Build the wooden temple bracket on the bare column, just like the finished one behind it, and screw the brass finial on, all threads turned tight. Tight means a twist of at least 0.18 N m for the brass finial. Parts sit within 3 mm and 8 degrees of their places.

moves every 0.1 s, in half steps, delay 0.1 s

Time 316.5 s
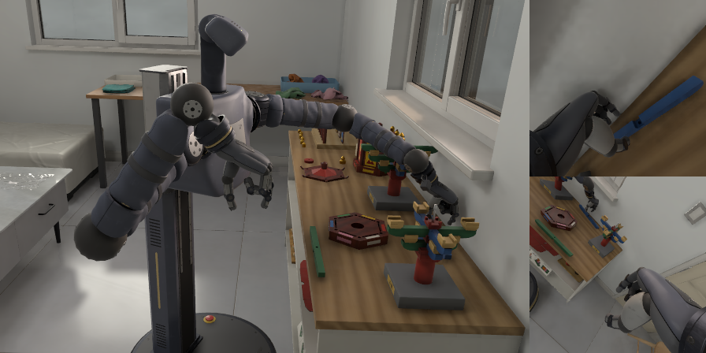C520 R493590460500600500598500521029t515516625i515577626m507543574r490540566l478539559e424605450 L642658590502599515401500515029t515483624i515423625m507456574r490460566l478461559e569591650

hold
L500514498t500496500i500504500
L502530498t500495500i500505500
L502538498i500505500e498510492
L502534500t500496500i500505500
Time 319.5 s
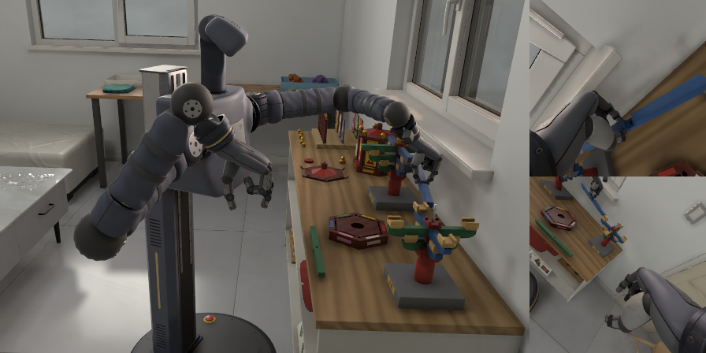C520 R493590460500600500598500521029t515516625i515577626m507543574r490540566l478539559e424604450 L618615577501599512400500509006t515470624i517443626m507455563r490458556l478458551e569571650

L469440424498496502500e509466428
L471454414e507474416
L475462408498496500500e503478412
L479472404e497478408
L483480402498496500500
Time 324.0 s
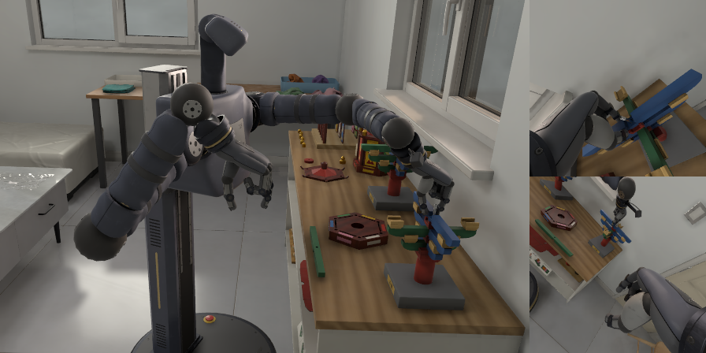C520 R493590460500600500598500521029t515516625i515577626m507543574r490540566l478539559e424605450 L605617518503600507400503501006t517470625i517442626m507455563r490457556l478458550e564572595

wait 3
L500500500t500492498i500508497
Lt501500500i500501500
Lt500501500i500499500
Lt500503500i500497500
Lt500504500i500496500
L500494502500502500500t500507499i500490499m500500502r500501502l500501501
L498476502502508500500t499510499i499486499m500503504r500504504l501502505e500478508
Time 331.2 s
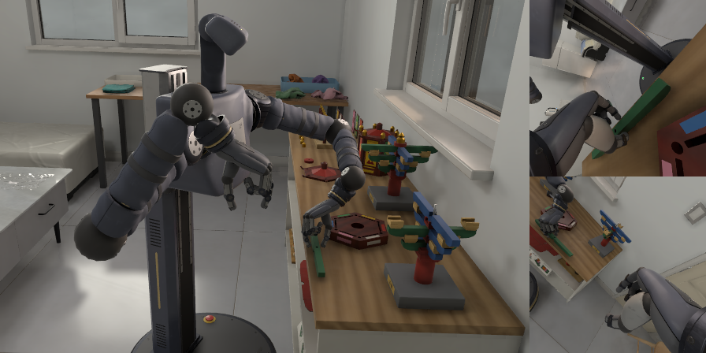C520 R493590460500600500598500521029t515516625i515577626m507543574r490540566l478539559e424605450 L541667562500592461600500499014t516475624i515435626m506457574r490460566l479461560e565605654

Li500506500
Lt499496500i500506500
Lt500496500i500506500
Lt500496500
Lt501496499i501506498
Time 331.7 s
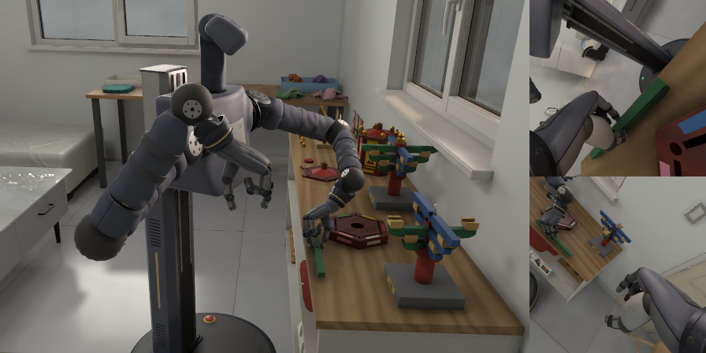C520 R493590460500600500598500521029t515516625i515577626m507543574r490540566l478539559e424605450 L541667562500592461600500499007t515471625i516441626m506457574r490460566l479461560e565605654

Lt501491497i502511496m500500497r500500497l500500498
L500494500500498500500t502486495i503514494l501500497
L500468500500494500500t501485496i502513495m500500497r500500497
L502438498500486500500t501484496i502514495m500500497r500500497l501499497
L504418496498476500500m500500497r500500497e504456524
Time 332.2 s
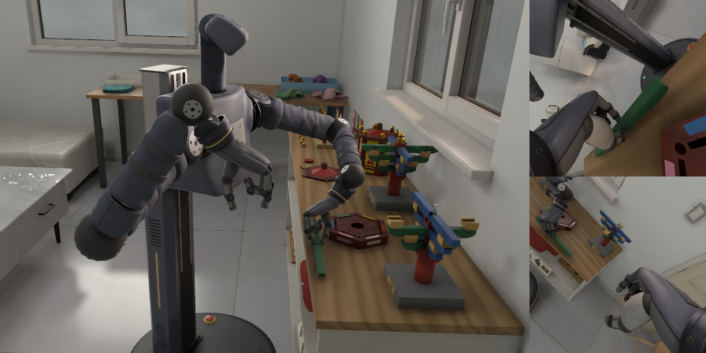C520 R493590460500600500598500521029t515516625i515577626m507543574r490540566l478539559e424605450 L541660562502592461600500505006t515470624i516442625m506456571r490460562l479461556e565603656

L506406494498466500500m500500497r500500497l500500498
L506400492498462500500t502486496m500500497r500500497l500500498
L508400490498462500500
L510402488498462500500m500500497r500499498l500499498
L512404486498462500500e500448510
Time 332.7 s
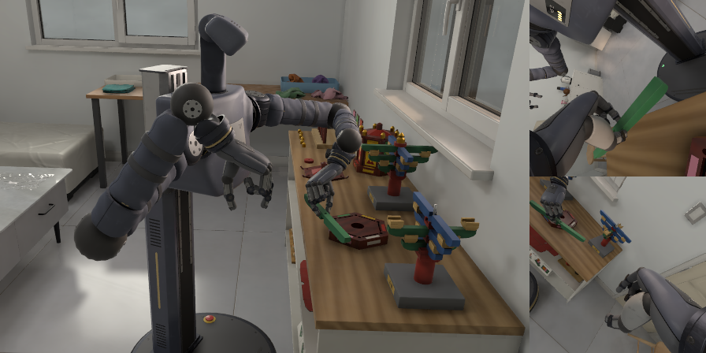C520 R493590460500600500598500521029t515516625i515577626m507543574r490540566l478539559e424605450 L544633560516591462592500538006t515470624i516442626m506456566r490460558l479460553e565590662

L520406480498462500500m500500497r500499498e504442502
L528410472498462498500m500499498r499499499l500499499
L538418464498462498500
L549426455498462498500
L557442449498462500500m500500499r500498499l500499499
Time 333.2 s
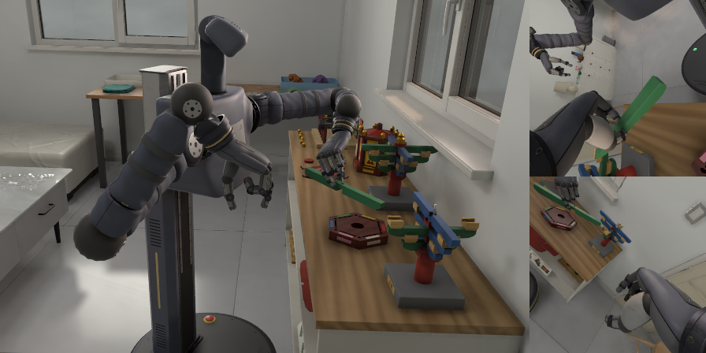C520 R493590460500600500598500521029t515516625i515577626m507543574r490540566l478539559e424604450 L553610552530591469573499569006t515470624i516442626m506455563r490458557l478459551e567575658

L563452443498462500500e511458454
L569462439498462498500
L571472437498462496500
L573482435498462496500
L573488435498462498500
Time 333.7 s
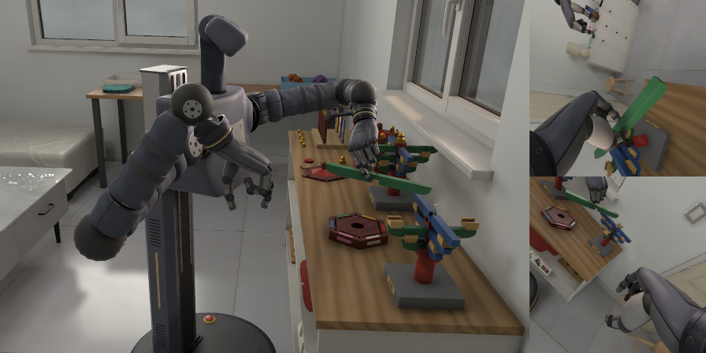C520 R493590460500600500598500521029t515516625i515577626m507543574r490540566l478539559e424605450 L572600535540590481544500590006t515470624i516442626m506455563r490457556l478458551e570566643

L575490435498462498500e503474430
L575492435500462496500
L575496435500462496500
L571504437500464496500
L559514449500472496500
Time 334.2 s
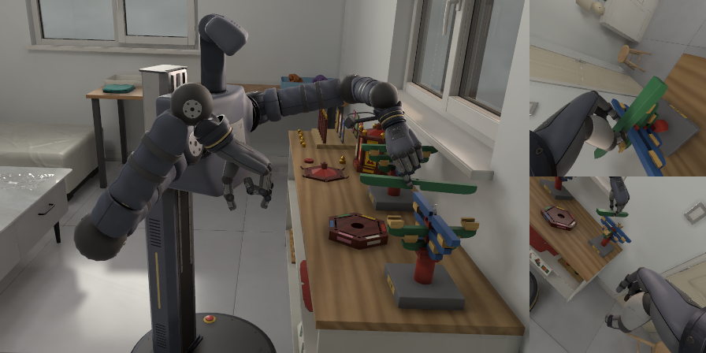C520 R493590460500600500598500521029t515516625i515577626m507543574r490540566l478539559e424605450 L593599518545589496509499600006t515470624i516442626m506455563r490457556l478458551e570562622

L542522463498482496500
L522516482498492498500
L508508496
hold
hold
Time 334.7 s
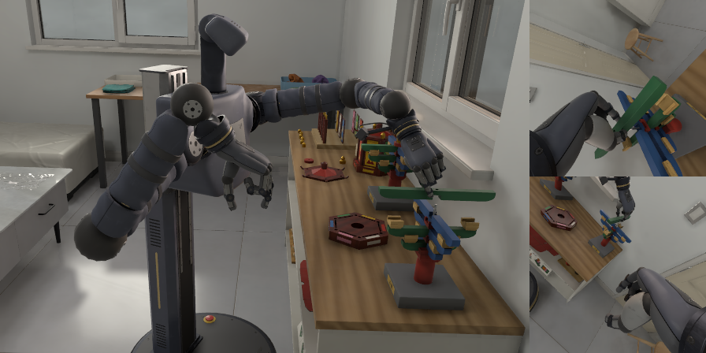C520 R493590460500600500598500521029t515516625i515577626m507543574r490540566l478539559e424605450 L599602513546589499501500600006t515470624i516442626m506455563r490457556l478458551e569563616

hold
hold
L500522498500498500500e500502496
L502542494
L502538494502498498500
L500522498
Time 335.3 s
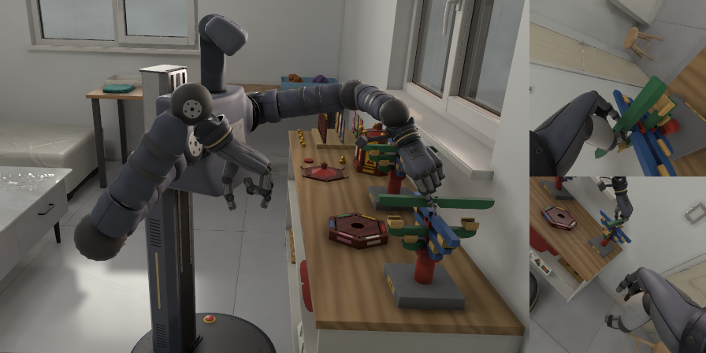C520 R493590460500600500598500521029t515516625i515577626m507543574r490540566l478539559e424605450 L599608512546589501500499600006t515470624i516442626m506455563r490457556l478458551e569565615

L498506500500500500500
hold
L500498500
L500500500
hold
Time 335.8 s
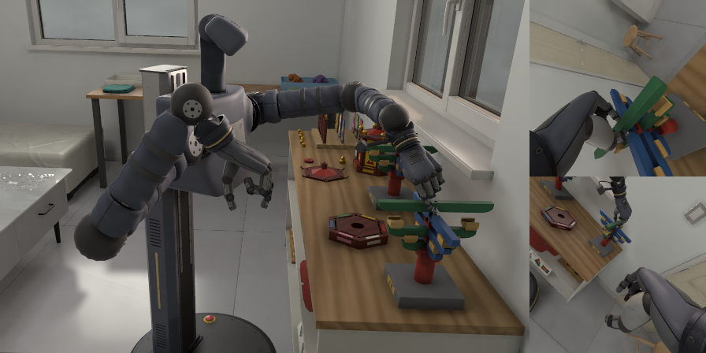C520 R493590460500600500598500521029t515516625i515577626m507543574r490540566l478539559e424605450 L599609512546589501500499600006t515470624i516442626m506455563r490457556l478458551e569566615

hold
L500504500498500502500
L500510500
L500514502
L500512502
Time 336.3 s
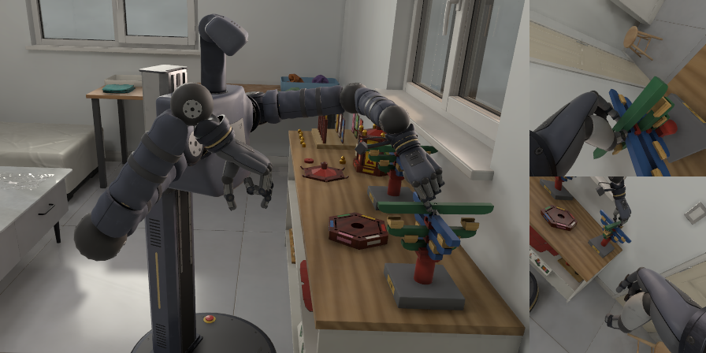C520 R493590460500600500598500521029t515516625i515577626m507543574r490540566l478539559e424605450 L599611512546589500500500600006t515470624i516442626m506455563r490457556l478458551e570567615

L500506500
hold
hold
hold
hold
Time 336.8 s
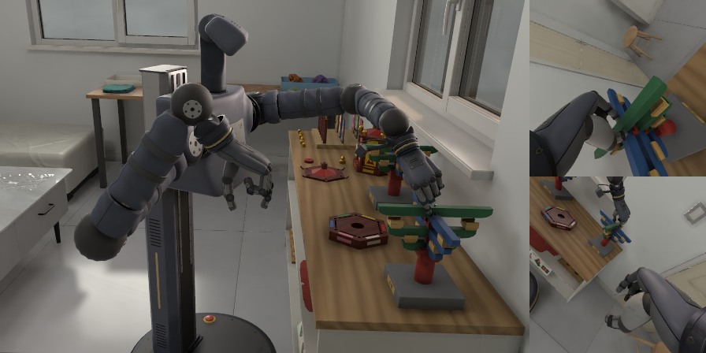C520 R493590460500600500598500521029t515516625i515577626m507543574r490540566l478539559e424605450 L599612512546589500500500600006t515470624i516442626m506455563r490457556l478458551e570568615

hold
hold
hold
hold
hold
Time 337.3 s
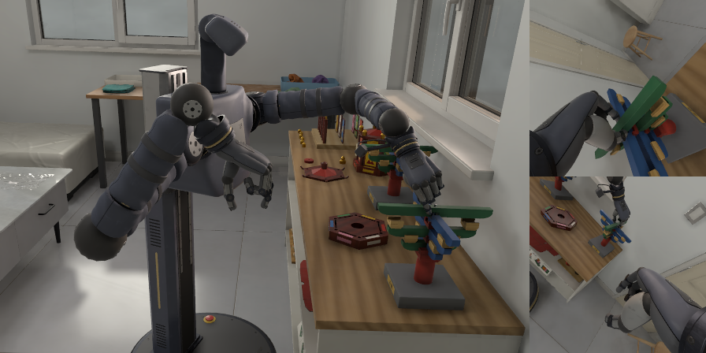C520 R493590460500600500598500521029t515516625i515577626m507543574r490540566l478539559e424605450 L599612512546589500500500600006t515470624i516442626m506455563r490457556l478458551e570568615

L500506502
L500512502
L500512500
L500510500
L500510500
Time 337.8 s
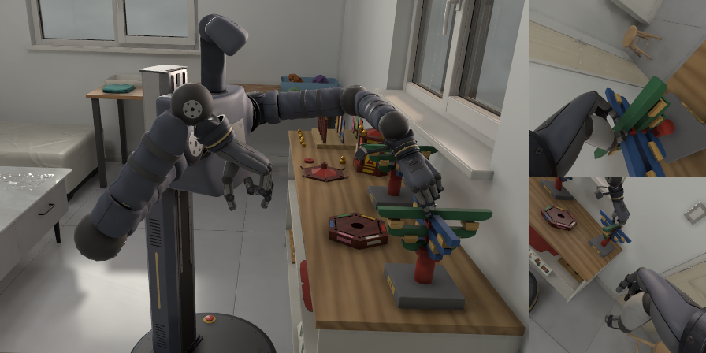C520 R493590460500600500598500521029t515516625i515577626m507543574r490540566l478539559e424605450 L599615512546589500500500600006t515470624i516442626m506455563r490457556l478458551e570569615

L500510500
L500508500
L500506502500502498500
hold
L500500502500500500500
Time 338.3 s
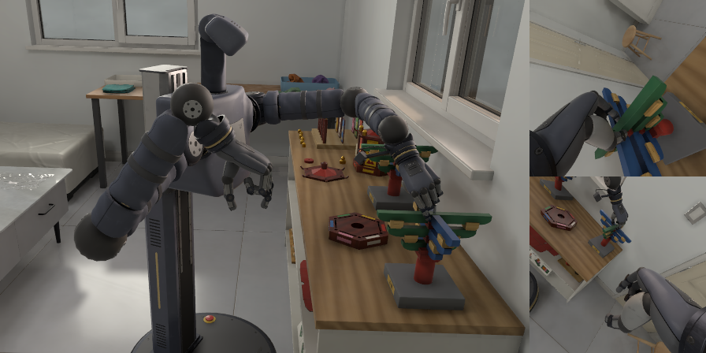C520 R493590460500600500598500521029t515516625i515577626m507543574r490540566l478539559e424605450 L599617512546589500500500600006t515470624i516442626m506455563r490457556l478458551e570570615

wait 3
L498500500t500493498i501507498
Lt499500500i500501500
L500500500t500502500i500499500
Lt501503500i500498500
Lt501503500i500496500
L498494504t500507500i499489500m500500502r500501502l500501501
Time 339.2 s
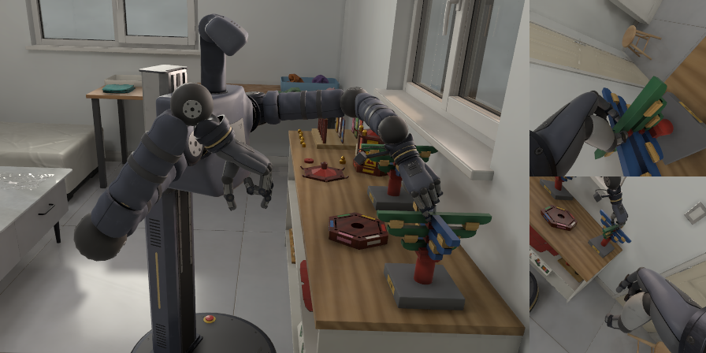C520 R493590460500600500598500521029t515516625i515577626m507543574r490540566l478539559e424605450 L599617512546589500500500600011t515473624i516439626m506455563r490457556l478458551e570570615

L496478520500496500500t499514500i499483499m500503504r500504504l501503503
L493460542500490502500t500521500i500478499m500501507r500501505l500501504e502470534
L489456570500480504500t500515500i500483500m500500506r500501503l500500505e501464558
L485464592500474506500t500507500i500490500m500499506r500499504l501501504e499466576
L483472602500470506500m500500505l501501504
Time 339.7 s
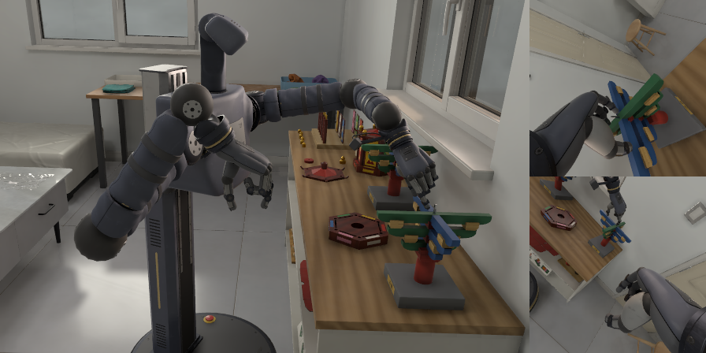C520 R493590460500600500598500521029t515516625i515577626m507543574r490540566l478539559e424605450 L597608526543590505487500599044t515494625i515414626m506456571r490459562l478460556e570563627

L483476606500468506500r500499503l501501503
L483480606500468506500r500500502
L483482606500470506500
L483484606498470506500r500501501e479488584
L483486608498468506500r500501501e473488584
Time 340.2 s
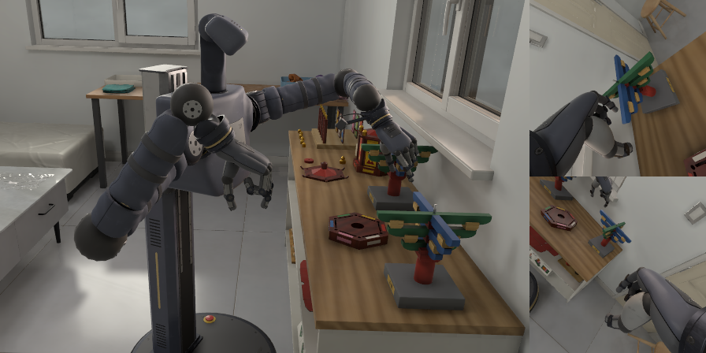C520 R493590460500600500598500521029t515516625i515577626m507543574r490540566l478539559e424605450 L592603555536592515459501591044t515494625i515413625m506457574r490459565l479461559e567560651

L481488608500468506500e471496582
L481488608500470506500e467502582
L483488608498470506500e461506582
L483492608498468506500e457510581
L483494608498468506500
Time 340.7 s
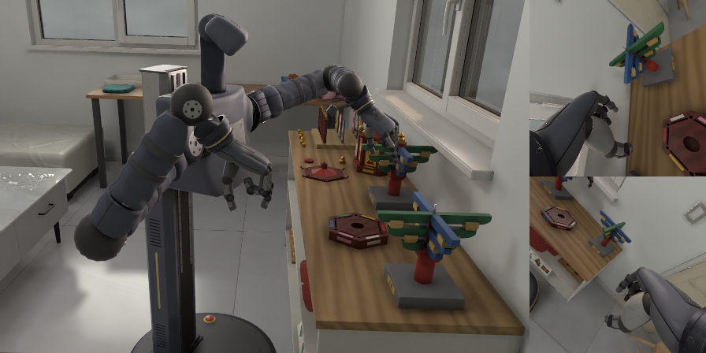C520 R493590460500600500598500521029t515516625i515577626m507543574r490540566l478539559e424605450 L586600585526594522435501576044t515494625i515413625m506457574r490460566l479461559e557561674

L485496608498470506500
L483500610498470506500
L483502610496468504500
L483504610496468504500
L483508608498470504500
